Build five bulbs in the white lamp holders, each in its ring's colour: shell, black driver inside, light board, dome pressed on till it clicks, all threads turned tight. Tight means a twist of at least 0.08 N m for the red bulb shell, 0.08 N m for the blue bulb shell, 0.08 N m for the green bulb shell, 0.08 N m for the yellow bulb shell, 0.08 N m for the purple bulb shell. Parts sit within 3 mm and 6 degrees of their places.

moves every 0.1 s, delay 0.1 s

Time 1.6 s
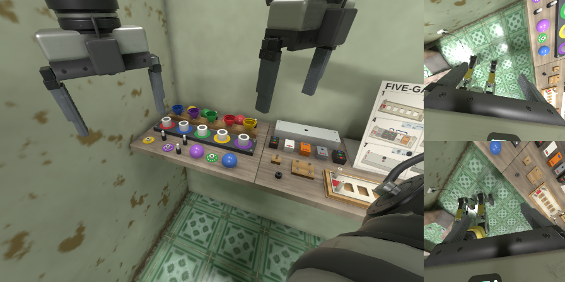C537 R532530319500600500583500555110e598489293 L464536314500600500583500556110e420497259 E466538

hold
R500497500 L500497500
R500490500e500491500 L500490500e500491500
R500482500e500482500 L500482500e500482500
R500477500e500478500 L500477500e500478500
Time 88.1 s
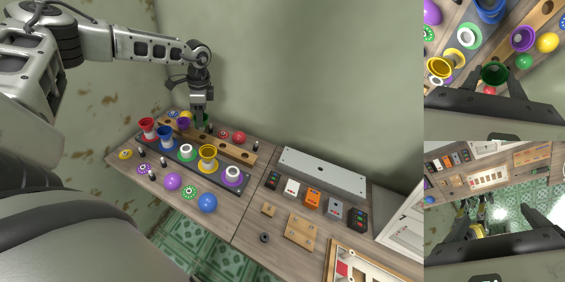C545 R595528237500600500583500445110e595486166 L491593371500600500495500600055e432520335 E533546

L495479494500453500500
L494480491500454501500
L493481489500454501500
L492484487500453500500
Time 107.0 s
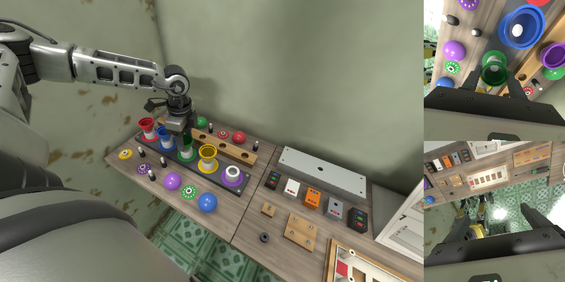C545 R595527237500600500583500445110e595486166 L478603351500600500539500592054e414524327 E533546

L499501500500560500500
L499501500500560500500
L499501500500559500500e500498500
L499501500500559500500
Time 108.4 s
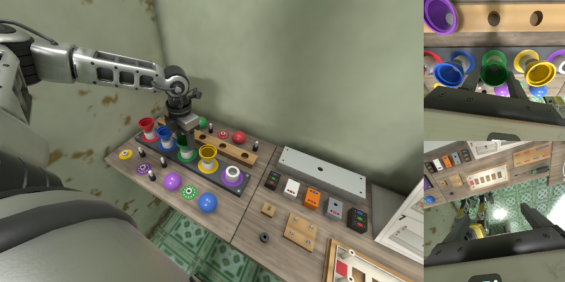C545 R595528237500600500583500445110e595486166 L478604351500600499570500428055e415525327 E533546

hold
hold
hold
hold
hold
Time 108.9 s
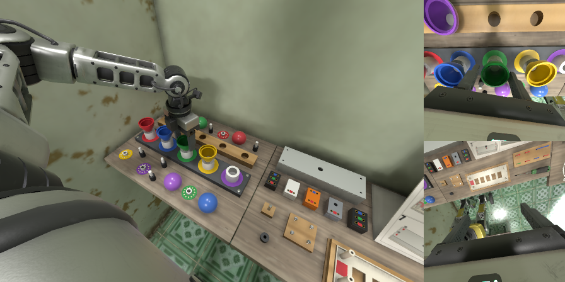C545 R595528237500600500583500445110e595486166 L478604351500600499569500428064e415525327 E533546

L500489500500497500500
L500477502500491500500
L498469509500479500500
L497468518500466500500
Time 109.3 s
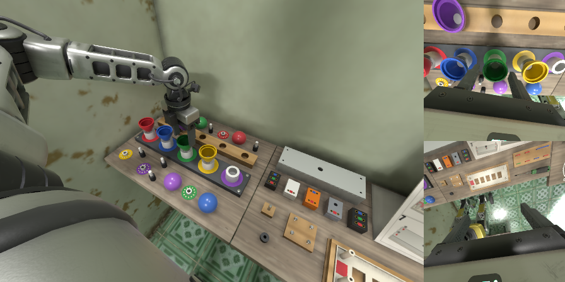C545 R595528237500600500583500445110e595486166 L478597352500600500576500435064e414524327 E533546

L495481531500459500500e506492503
L493499541500456500505e513495508
L492513546500454501500e518499511
L492521545500453501500
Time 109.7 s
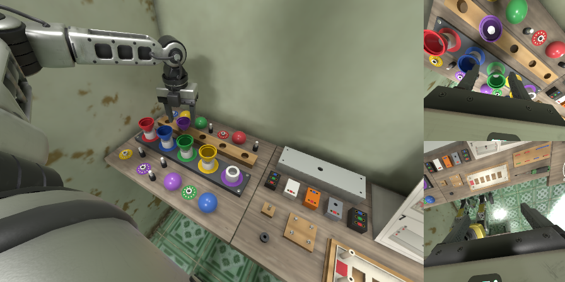C545 R595528237500600500583500445110e595486166 L476592367500600499600500492069e416521328 E533546

L492523540501458500500
L494521532501465500500
L496517521501476500500
L498512511501487500500
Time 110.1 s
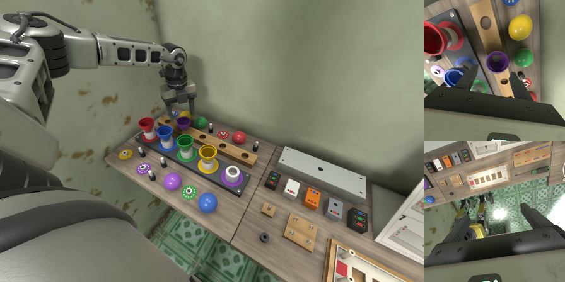C545 R595528237500600500583500445110e595486166 L473600383500600499587500549069e424524333 E533546

L499506504500494500500
hold
hold
hold
hold
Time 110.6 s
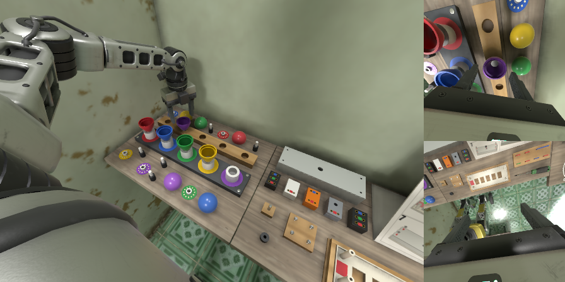C545 R595528237500600500583500445110e595486166 L472603384500600499583500556069e427525334 E533546

L500506500
L500512500
L500514500
L500512500
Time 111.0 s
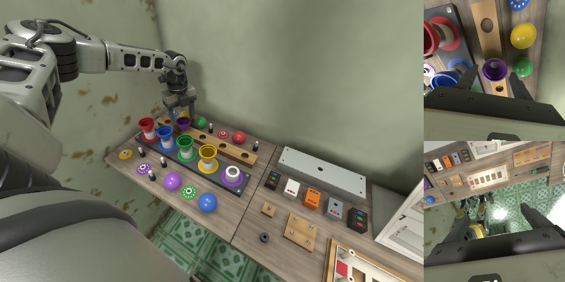C545 R595528237500600500583500445110e595486166 L473606384500600499583500556069e427526334 E533546

L500509500
L500506500
hold
hold
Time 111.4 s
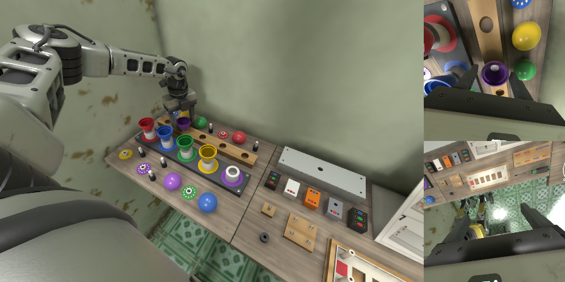C545 R595528237500600500583500445110e595486166 L472610384500600499583500556069e428528334 E533546

L500500500501500500481
hold
L500500500500500500500
hold
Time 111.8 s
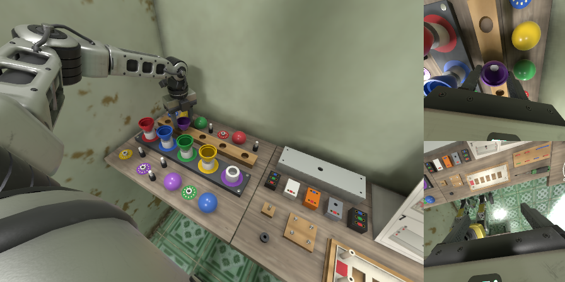C545 R595528237500600500583500445110e595486166 L472610384500600500583500556055e428528334 E533546

hold
hold
L500490500500498500500
L500478500500494500500
L501466499500480500500e495483497
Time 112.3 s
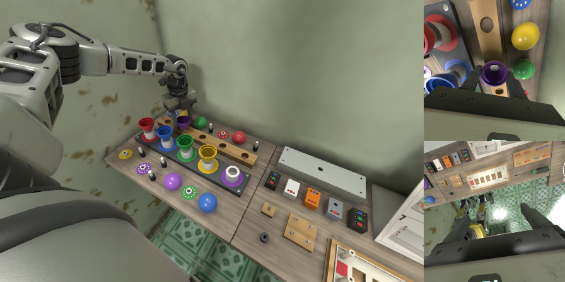C545 R595528237500600500583500445110e595486166 L473607384500600500581500558055e428527334 E533546

L502459497500465500500
L505456494500457500500
L508458490499455500500
L513464483499455500500
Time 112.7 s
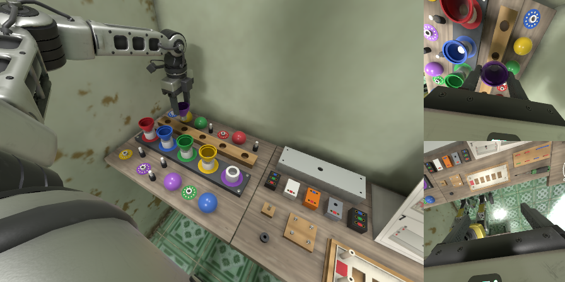C545 R595528237500600500583500445110e595486166 L474589382500600500541500591055e425520332 E533546

L518472477500454500500
L522485471500454501500e499489497
L526496467499454500500e504491500
L527503465499454500500e506493501
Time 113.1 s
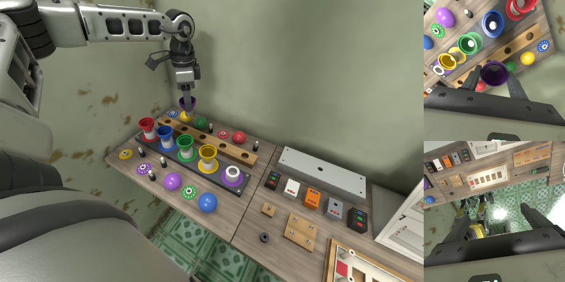C545 R595528237500600500583500445110e595486166 L482579371500600500474500597055e423515331 E533546

L527505465500454500500
L527505465500454500500
L527504465500453500500
L527505465500453500500
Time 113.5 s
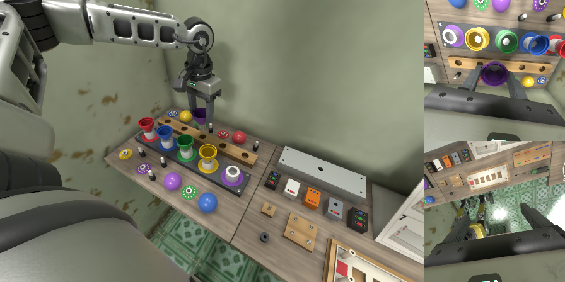C545 R595527237500600500583500445110e595486166 L494581356500600500419500558055e427512332 E533546

L527505466500454500500e521490505
L527505466499454499500e524488504
L527506466500453499500
L526510466500453500500
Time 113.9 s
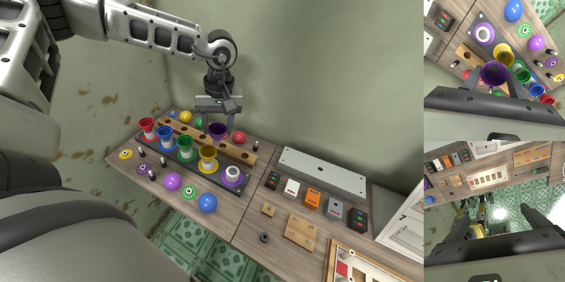C545 R595528237500600500583500445110e595486166 L506583341500600500400500493055e436508334 E533546

L524514468499455500500
L519519476499460500500
L513523484500466500500
L506520492500477500500
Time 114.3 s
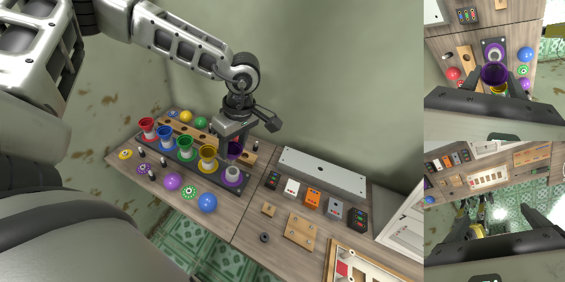C545 R595527237500600500583500445110e595486166 L515590329500600500424500435055e448507336 E533546

L502513497500488500500
L500505500500495499500
L500501500
L500500500
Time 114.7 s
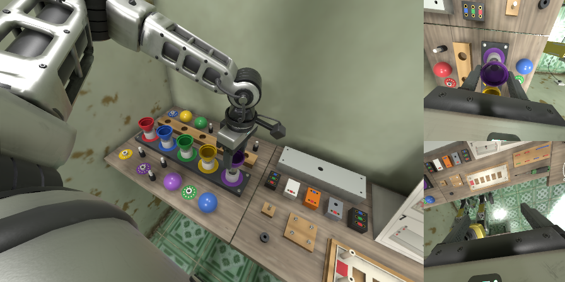C545 R595527237500600500583500445110e595486166 L516595327500600500436500423055e452509336 E533546

hold
hold
L500505501
L500510501e504502501
L499512501e505502501
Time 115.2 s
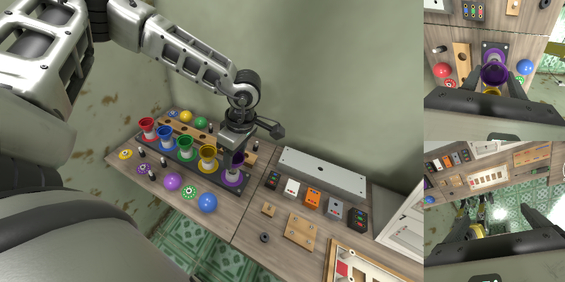C545 R595527237500600500583500445110e595486166 L516597327500600500436500424055e452509337 E533546

L500510500
L500507500
L500505500
hold
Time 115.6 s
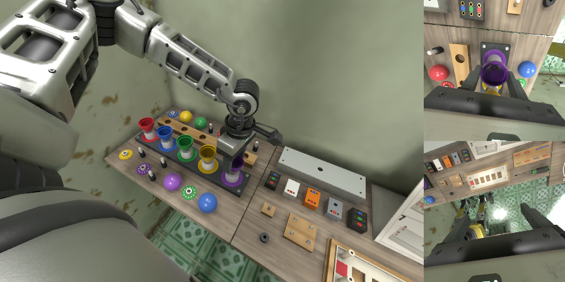C545 R595528237500600500583500445110e595486166 L516601327500600500435500424055e454511337 E533546

hold
hold
L499503501500524500500
L499503501500549500500
L499503501500559500500
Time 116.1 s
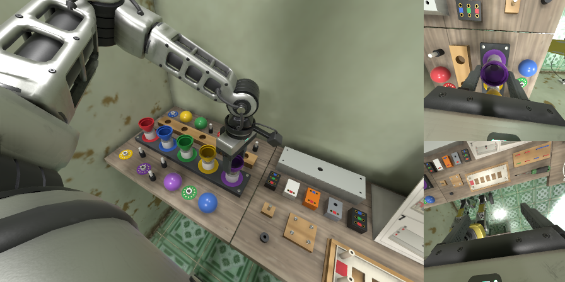C545 R595528237500600500583500445110e595486166 L517601327500600500426500433055e454511337 E533546

L500503501500560500500e501502500
L500503501500560500500
L500503501500560500500
L500503501500560500500
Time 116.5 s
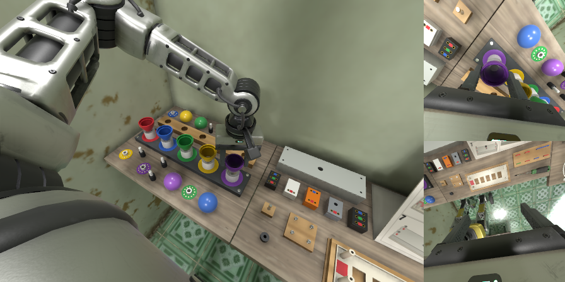C545 R595527237500600500583500445110e595486166 L517600328500600499401500515055e453512337 E533546

L500503501500560499500e499504501
L500503500500560499500
L500503500500560500500
L500503500500560500500e501501500
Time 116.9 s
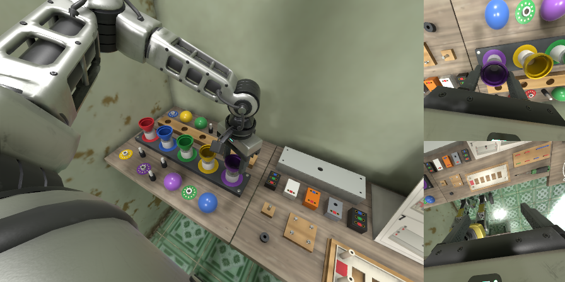C545 R595528237500600500583500445110e595486166 L517601327500600500450500586055e453514338 E533546

L500503500500560499500
L500503500500560500500
L500503500500560500500
L500503499499560500500e499503501
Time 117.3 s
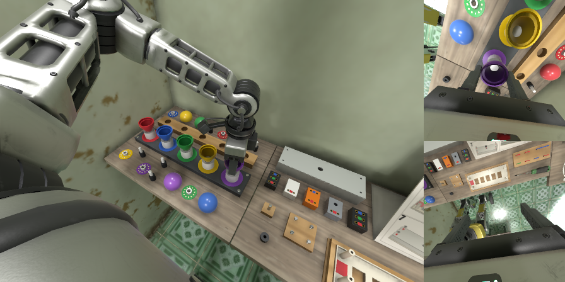C545 R595528237500600500583500445110e595486166 L517601327500600500536500593055e453515338 E533546

L500503499499560500500
L500503499500560500500
L499503499500560500500e499502500
L499503499499561500500
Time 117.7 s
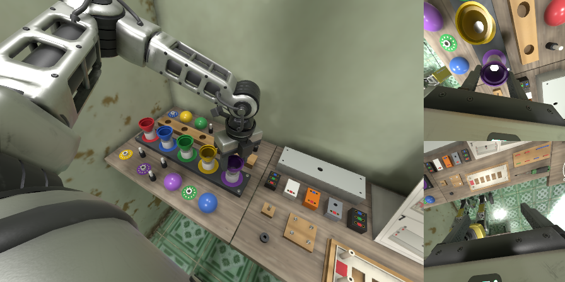C545 R595528237500600500583500445110e595486166 L517601327500600501595500531055e452516338 E533546

L499503499499561500500
L499503499499560500500e501501500
L499503500500560500500
L499503500500560500500
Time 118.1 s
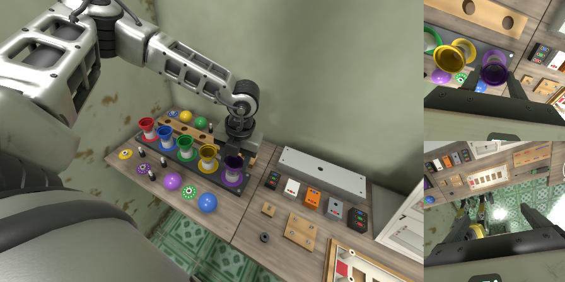C545 R595527237500600500583500445110e595486166 L517601327500600500583500445055e452516338 E533546

L499503500500552500510
L499503500500510500508
L500502500500466501500e503497500
L501500500500445500500
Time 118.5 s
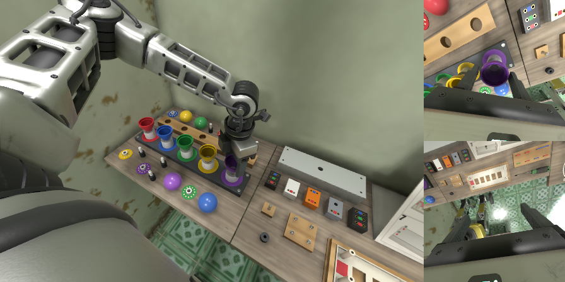C545 R595527237500600500583500445110e595486166 L516602327500600500539500408064e451517338 E533546

L501499500500441500500
L500500500500441500500e500498500
L500500500500441500500
L500500500500440500500
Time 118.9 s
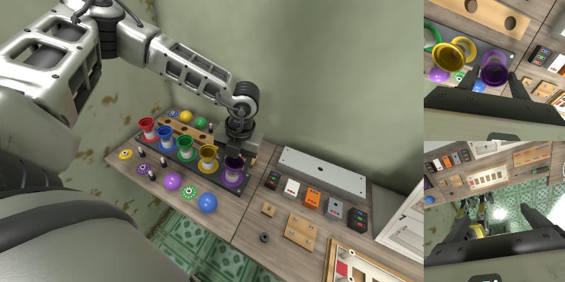C545 R595528237500600500583500445110e595486166 L517602327500600500595500469063e452516338 E533546

L499500500500440500500e499499500
L500500500500441500500
L500500500500441500500e502496499
L500500500500440500500
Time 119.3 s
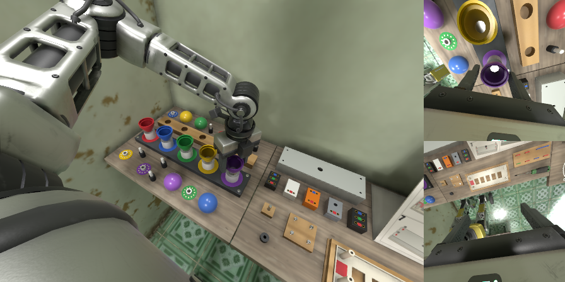C545 R595528237500600500583500445110e595486166 L516602327500600500584500555063e452516338 E533546

L500500500500441500500
L500500500500441500500
L500500500500440500500e503495499
L500500500500440500500
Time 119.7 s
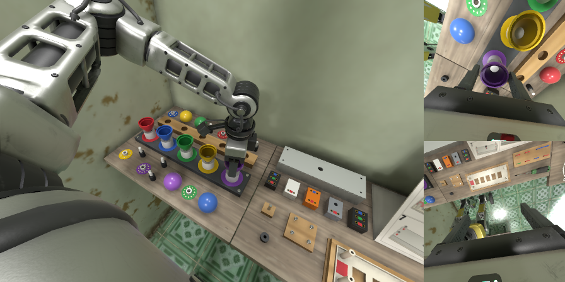C545 R595527237500600500583500445110e595486166 L516602327500600500510500600063e452515338 E533546

L500500500500441500500
L500500500500441500500
L500500500500441500500
L500500500500441501500e504495499
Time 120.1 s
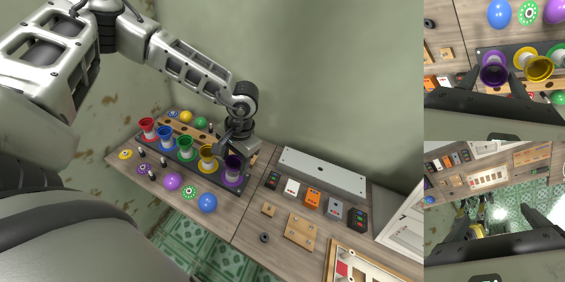C545 R595528237500600500583500445110e595486166 L516602327500600500429500570063e453514338 E533546

L500500500500441501500
L501500500500440500500
L500500500500448500487
L499500500500490500500
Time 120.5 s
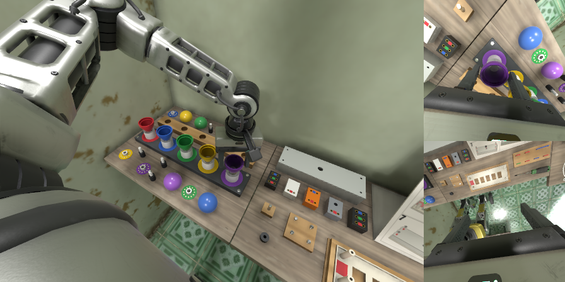C545 R595528237500600500583500445110e595486166 L517602327500600500401500488063e453513337 E533546

L500500500500535500500e500500500
L500500500500556500500
L500501500500559500500
L499501500500559500500e500501500
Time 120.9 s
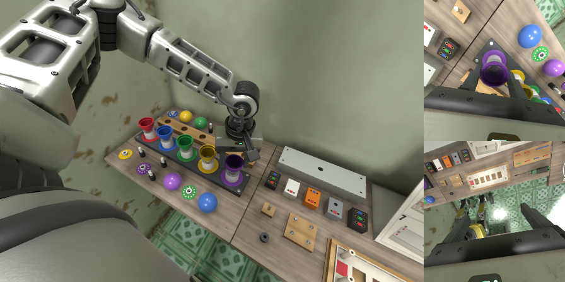C545 R595527237500600500583500445110e595486166 L517602327500600500401500515055e453513338 E533546

L499500500500560500500
L499500500500560500500
L500501500500559500500
L500500500500559500500e498501501
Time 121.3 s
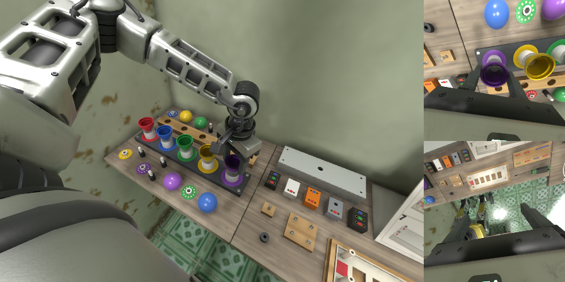C545 R595527237500600500583500445110e595486166 L516602327500600500450500587055e453514338 E533546

L499500500499559499500
L499500500499560500500
L499500500500560500500e499500500
L499500500500559500500
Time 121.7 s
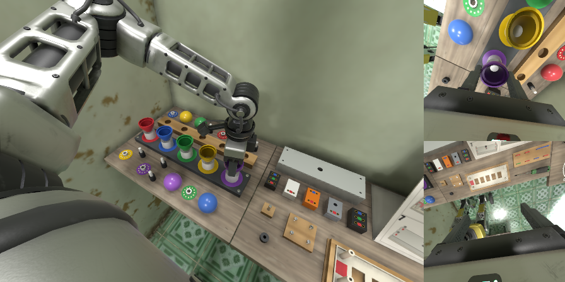C545 R595528237500600500583500445110e595486166 L516602327500600500536500593055e452516338 E533546

L499500500500559500500
L499500500500559500500
L499500500500560500500e500501500
L500500500500560500500
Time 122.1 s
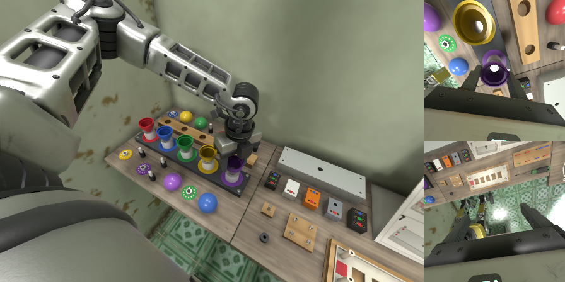C545 R595528237500600500583500445110e595486166 L516602327500600500595500530055e452517338 E533546

L500500500500559500500
L499500500500559500500e502499499
L499500500500559500500
L499500500500559500500
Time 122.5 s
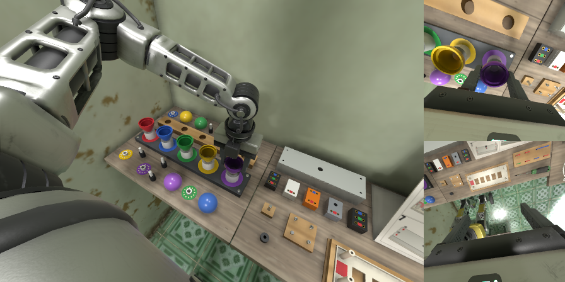C545 R595528237500600500583500445110e595486166 L517602327500600500583500445055e452517338 E533546

L500500500500556500500
L500500500500535500500
L500500500500512500500
L500500500500502500500
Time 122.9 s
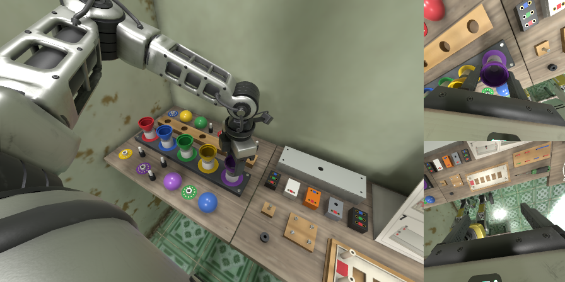C545 R595527237500600500583500445110e595486166 L517602327500600500524500403055e452517338 E533546

hold
L500500500500496500510e501497500
L500500500500475500508e500496500
L500500500500453500500
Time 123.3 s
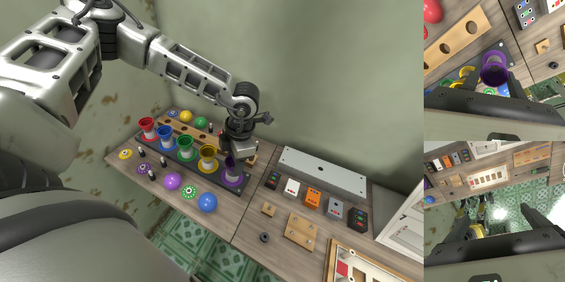C545 R595527237500600500583500445110e595486166 L516602327500600500524500403065e452517338 E533546

L500500500500443500500
L500500500500441500500e500499500
L500500500500440500500
L500500500500440500500e502496499
